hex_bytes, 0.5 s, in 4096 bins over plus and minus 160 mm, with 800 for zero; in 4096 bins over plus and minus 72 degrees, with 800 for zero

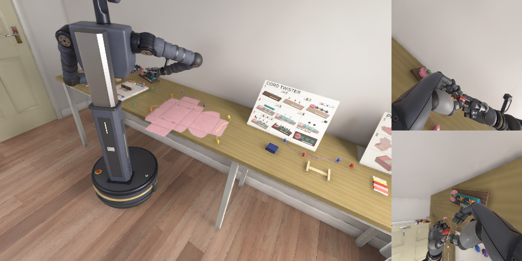R -354 597 1634, -99 0 12, 9 63 77, 27, tips 15 26 125, 23 68 126, 6 68 125, -10 40 66, -22 40 60. L -425 593 1643, 99 1 -12, -12 0 -99, 7, tips 16 -35 125, 24 -57 125, 6 -56 125, -10 -42 60, -22 -40 54. Base. Camera 723, 5 59 81, 100 -8 0

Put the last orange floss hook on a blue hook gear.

7FD800826800800800B898008008008008008008008008008008008008008008007D67FE7FF80680D7FEFFF80080080080080080080080080080080080080880080E800800800
